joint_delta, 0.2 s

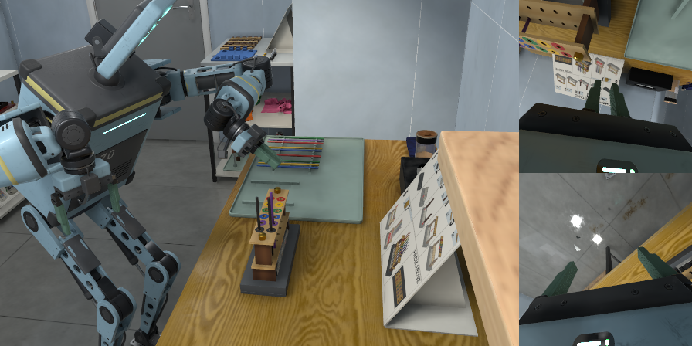R joints 141 74 -87 129 -73 103 -108, 379 -329 233, 0 0 -100, 25 97 0, 110. L joints 130 39 -99 125 37 -87 100, 579 149 201, 82 7 -57, -13 99 -6, 18. Torso joints 321. Base. Camera 1217 -954 804, -48 76 -45, 86 51 -5

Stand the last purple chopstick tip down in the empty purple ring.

R499499499500499500500500 L520598521515629537428500
